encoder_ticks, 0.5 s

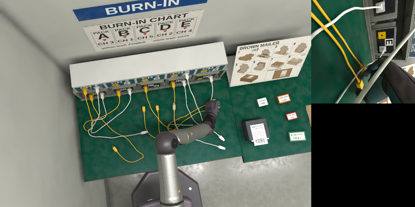R joints 4 78 -42 89 -19 -33 5, 574 -371 16, 5 -65 -76, 100 9 0, 13, tips 15 27 124, 15 66 126, 6 43 74, -10 40 66, -22 39 60. Torso joints 697. Base. Camera 363 34 1581, 18 -4 -98, -17 -99 0
2089,2930,1573,3060,1833,1678,2106,13,15,27,124,15,66,126,6,43,74,-10,40,66,-22,39,60,697,0,0,2048

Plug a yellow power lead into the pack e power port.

2067,2946,1557,3062,1881,1685,2096,3,15,34,124,15,58,126,6,43,74,-10,40,65,-21,39,59,697,0,0,2048
